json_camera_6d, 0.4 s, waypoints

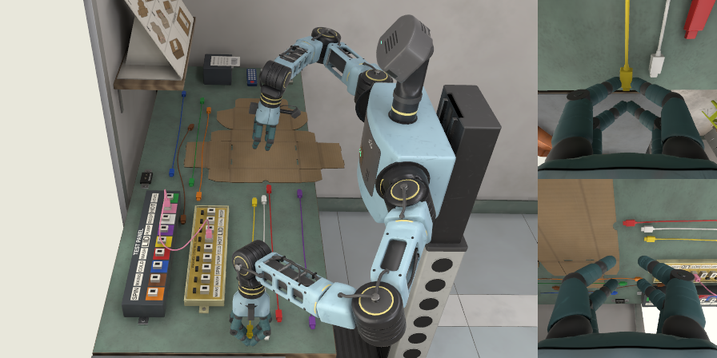R -22 -111 1677, -19 76 62, 3 64 -77, 27, tips 19 -22 131, 19 21 131, -19 22 131, -19 -22 131. L -43 366 1334, -4 88 48, 100 3 3, 9, tips 19 11 130, 19 -14 131, -19 -6 128, -19 5 128. Base. Camera 1173, 4 -77 -64
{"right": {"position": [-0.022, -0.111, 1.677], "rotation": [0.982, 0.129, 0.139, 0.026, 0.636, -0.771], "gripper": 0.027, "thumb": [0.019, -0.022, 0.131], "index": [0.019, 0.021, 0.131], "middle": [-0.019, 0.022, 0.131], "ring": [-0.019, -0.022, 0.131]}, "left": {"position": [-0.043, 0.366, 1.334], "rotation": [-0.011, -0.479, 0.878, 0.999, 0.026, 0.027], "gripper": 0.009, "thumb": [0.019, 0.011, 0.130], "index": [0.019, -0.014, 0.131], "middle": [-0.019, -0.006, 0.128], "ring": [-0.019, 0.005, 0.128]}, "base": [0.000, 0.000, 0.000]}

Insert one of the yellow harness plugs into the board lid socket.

{"right": {"position": [-0.025, -0.085, 1.581], "rotation": [0.965, 0.186, 0.187, 0.026, 0.638, -0.769], "gripper": 0.028, "thumb": [0.019, -0.022, 0.131], "index": [0.019, 0.022, 0.131], "middle": [-0.019, 0.021, 0.131], "ring": [-0.019, -0.021, 0.131]}, "left": {"position": [-0.047, 0.280, 1.342], "rotation": [0.003, -0.778, 0.629, 0.999, 0.026, 0.026], "gripper": 0.000, "thumb": [0.019, -0.001, 0.124], "index": [0.019, 0.008, 0.120], "middle": [-0.019, 0.007, 0.121], "ring": [-0.019, -0.008, 0.121]}, "base": [0.000, 0.000, 0.000]}
